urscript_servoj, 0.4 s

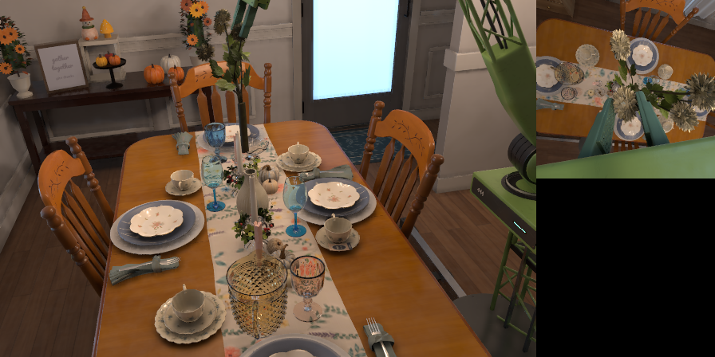R joints 11 25 68 2 66 -37, 925 -160 1461, 36 -4 -93, 40 -90 20, 33. Torso joints 677. Camera 1071 1149 1772, -13 -86 -50, -98 18 -4
servoj([0.1884, 0.4319, 1.1930, 0.0263, 1.1458, -0.6421])
rq_move(173)
set_torso([0.677])

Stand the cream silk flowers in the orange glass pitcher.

servoj([0.1104, 0.5428, 1.0112, 0.1188, 1.3134, -0.5645])
rq_move(181)
